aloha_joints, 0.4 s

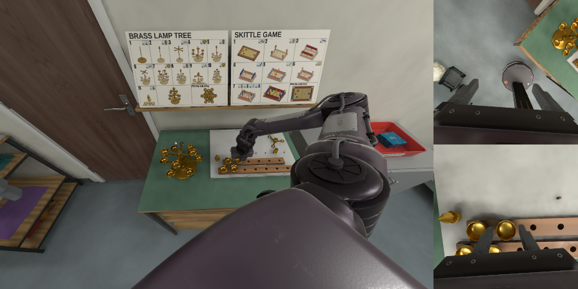R joints 65 78 -104 98 -45 -19 139, 403 -444 57, 18 -11 -98, -55 -84 0, 52. L joints 161 38 -136 111 -81 50 144, 416 231 503, 0 0 -100, 0 -100 0, 110. Torso joints 845. Base. Head -39 50. Camera 115 -50 752, 50 -40 -77, -62 -78 0
[2.819, 0.660, -2.377, 1.929, -1.415, 0.866, 2.509, 1.00, 1.141, 1.359, -1.809, 1.713, -0.781, -0.334, 2.423, 0.47, 0.845, 0.000, 0.000, 0.000, -0.674, 0.872]

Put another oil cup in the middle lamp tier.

[2.820, 0.660, -2.376, 1.929, -1.416, 0.867, 2.509, 1.00, 1.177, 1.337, -1.883, 1.692, -0.740, -0.328, 2.427, 0.47, 0.845, 0.000, 0.000, 0.000, -0.674, 0.872]
